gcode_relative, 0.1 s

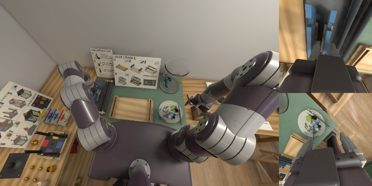R 290 -319 252, 0 0 -100, -64 -77 0, 94. L 442 451 65, 0 0 -100, -1 -100 0, 36. Base. Head 6 60. Camera 9 8 894, 49 5 -87, 10 -100 0

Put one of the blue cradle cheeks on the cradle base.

T2 G91 G1 X0.4 Y-0.1 Z-6.7
